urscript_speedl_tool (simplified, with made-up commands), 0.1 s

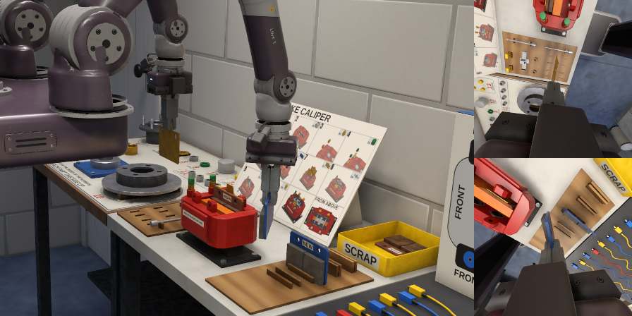R 81 400 1251, 1 100 -1, 99 -1 -17, 5. L -146 320 1538, 0 100 0, -84 0 -54, 1. Base. Camera 557, 1 25 97, 100 -4 0

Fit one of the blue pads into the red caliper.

right: speedl(in_tool([0.019, -0.044, -0.038, 0.04, 0.07, 0.69]), a=5)
right: rq_move(255)
left: speedl(in_tool([0.000, 0.000, 0.000, 0.00, 0.00, 0.00]), a=5)
left: rq_move(254)
set_base([0.000, 0.000, 0.00])
